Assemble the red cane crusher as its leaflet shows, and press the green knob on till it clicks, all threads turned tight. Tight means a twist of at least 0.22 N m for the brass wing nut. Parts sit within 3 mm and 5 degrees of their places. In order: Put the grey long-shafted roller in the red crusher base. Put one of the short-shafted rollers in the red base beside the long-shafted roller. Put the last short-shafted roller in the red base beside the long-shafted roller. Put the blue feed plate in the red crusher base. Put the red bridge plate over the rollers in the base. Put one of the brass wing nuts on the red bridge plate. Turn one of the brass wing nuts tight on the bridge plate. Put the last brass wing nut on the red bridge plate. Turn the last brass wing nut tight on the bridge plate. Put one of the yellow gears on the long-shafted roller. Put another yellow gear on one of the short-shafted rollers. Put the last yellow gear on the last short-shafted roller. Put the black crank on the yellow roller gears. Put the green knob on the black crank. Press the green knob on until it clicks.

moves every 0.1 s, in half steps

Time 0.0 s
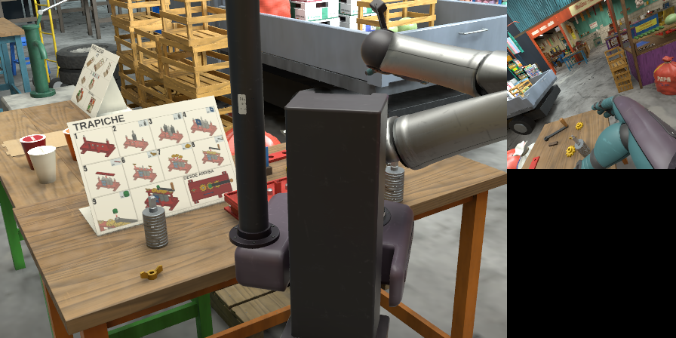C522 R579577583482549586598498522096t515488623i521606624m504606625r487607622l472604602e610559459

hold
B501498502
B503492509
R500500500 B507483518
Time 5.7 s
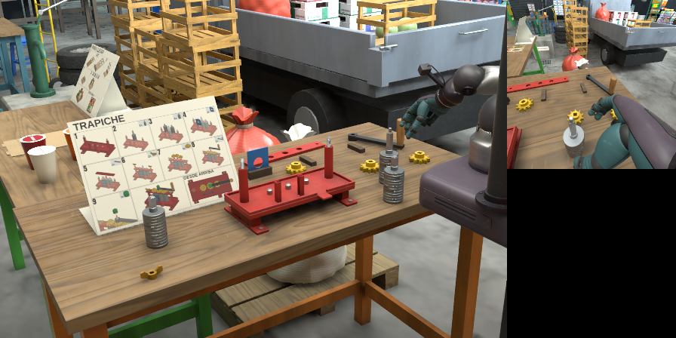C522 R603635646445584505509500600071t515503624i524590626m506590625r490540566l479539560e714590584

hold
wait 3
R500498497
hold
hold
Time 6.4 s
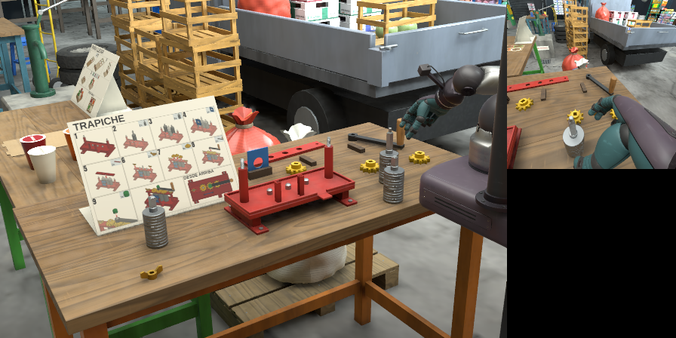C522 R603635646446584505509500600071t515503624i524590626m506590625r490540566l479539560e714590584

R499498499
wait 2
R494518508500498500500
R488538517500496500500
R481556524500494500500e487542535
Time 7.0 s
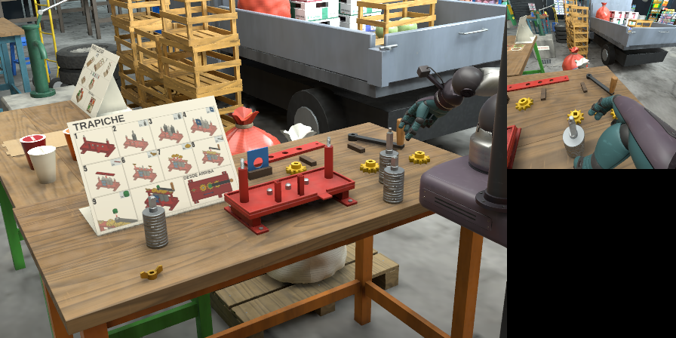C522 R603637647446584505509500600071t515503624i524590626m506590625r490540566l479539560e713591585

R477562522500494500500e488552537
R474560517
R472556511
R470552507500498500500
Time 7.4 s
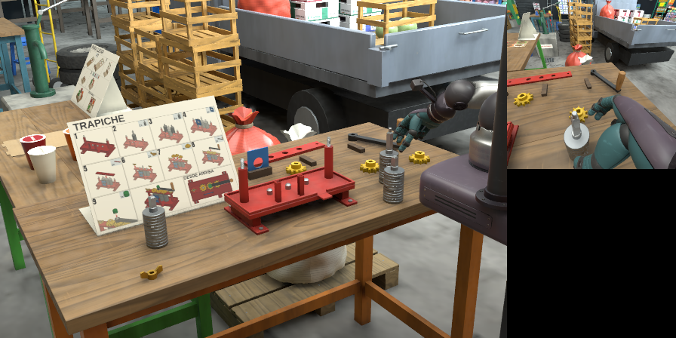C522 R599647651445584503506500600071t515503624i524590626m506590625r490540566l479539560e711599591

R469550502
R470546501e480546531
R472540500e481548527
R482528498
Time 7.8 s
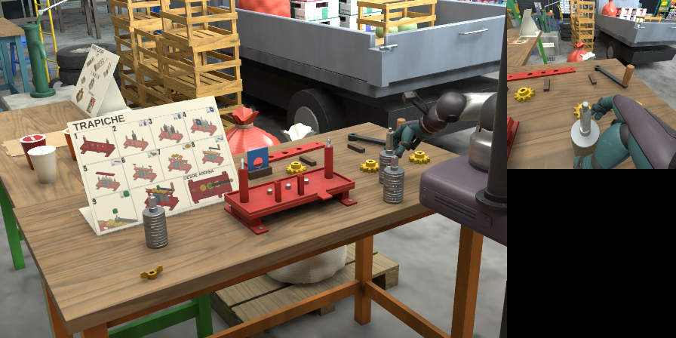C522 R594655651445584503505500600071t515503624i524590626m506590625r490540566l479539560e708607596

hold
hold
R499500499t500505500i500496500m500495500
hold
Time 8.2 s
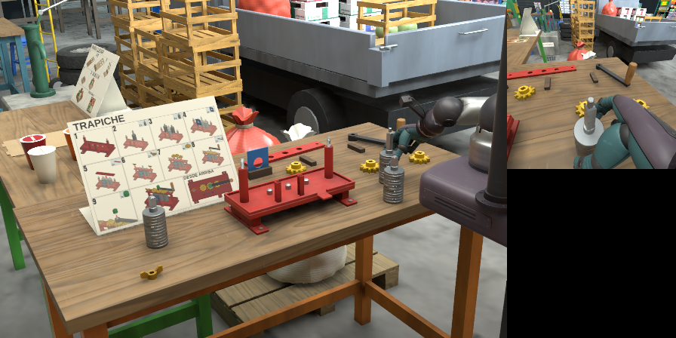C522 R593657651445584503505500600071t515504624i524590626m506590625r490540566l479539560e707609597

Rt500505500i500496500m500495500
Rt500505500i500496500m500495500
Ri500496500m500495500
Rt500504500i500495500m500495500
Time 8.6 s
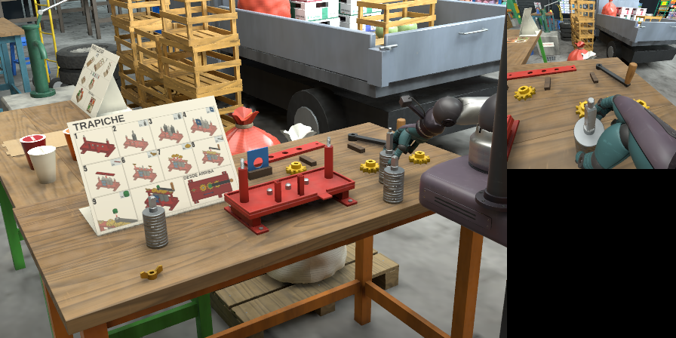C522 R593657651445584503505500600056t515511624i524583626m506582625r490540566l479539560e707609598

Rt500504500i500495500m500495500
Rt500504500i500495500m501500500
Rt500504500i500495500
Rt500501500i500499500m500499500
Rt501515498i499492499m499491498r500501499l500501499
Rt502530493i498484497m499484496r500500497l501500497
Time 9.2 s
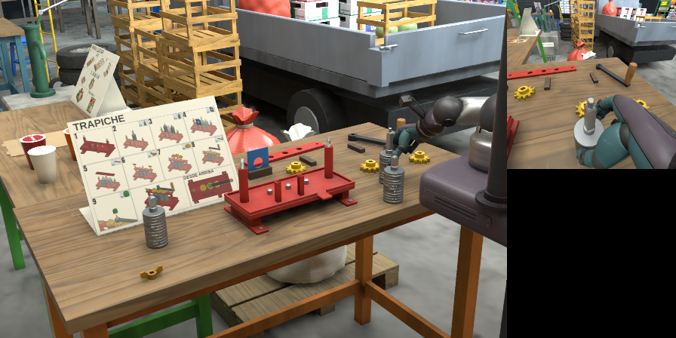C522 R593657651445584503505500600048t515516624i524578626m506579625r490540565l478539559e707609598

Rt503540487i498479495m499479493l501500497
Rm500480494r500500497l501501497
Rt504540487i498477495m500478494r500500497l501501497
hold
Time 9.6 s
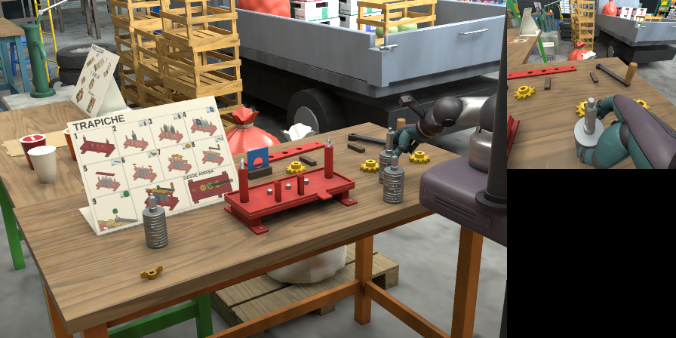C522 R593657651445584503505500600046t515517624i524578625m506579625r490540561l479540555e707609598

Rr500501497l500500498
hold
Rt503540486r500501497l500500498
R500496497
R500492497
R500486497r500501499l500501499
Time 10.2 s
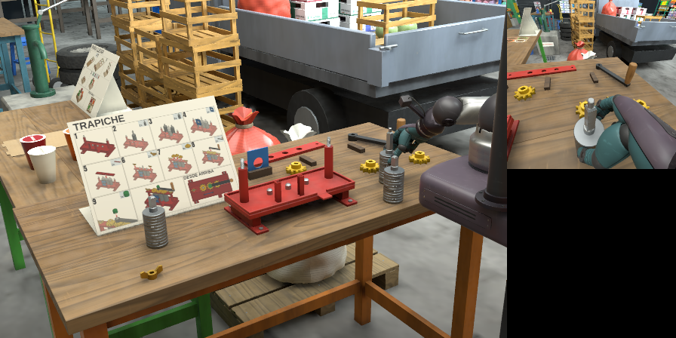C522 R593657651446584502505500600046t515517624i524577625m506579626r490541557l479540552e707609598

R500480497
R497468494
R492454489t506540486i498478495m499478493r499501499l500501499
R482440476503502500500e490470518
